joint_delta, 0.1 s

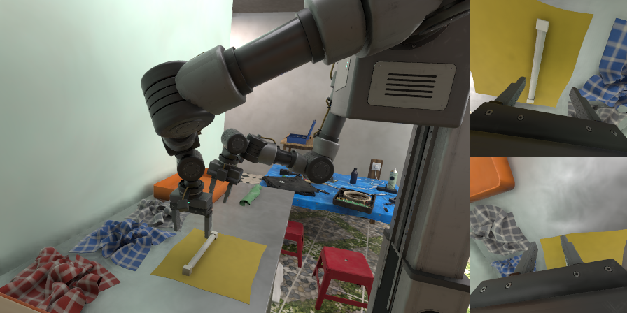R joints 7 -1 -18 103 -19 -100 -52, 462 -124 120, 20 -1 -98, -98 1 -20, 46. L joints 63 9 -101 74 -60 -17 60, 480 44 72, 0 -14 -99, 100 -1 0, 87. Torso joints 915. Base. Camera 201 670 452, 25 -94 -21, -96 -27 8

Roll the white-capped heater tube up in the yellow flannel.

R547468495387508512503500 L510515479485491509486497 T502 B500500500
